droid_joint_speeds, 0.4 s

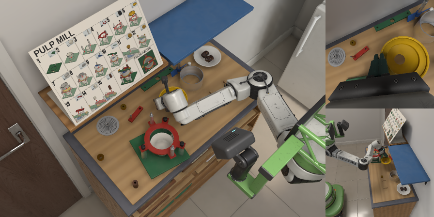R joints 38 81 -98 112 43 -87 -87, 935 65 139, 56 -15 -82, -27 -96 0, 4. Torso joints 399. Base. Camera 341 601 1359, 39 -36 -85, -68 -74 0

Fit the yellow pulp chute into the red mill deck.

[-0.36, 0.34, 0.01, 0.45, 0.49, -0.59, 1.11, 1.00, 0.000, 0.000, 0.000, 0.000]
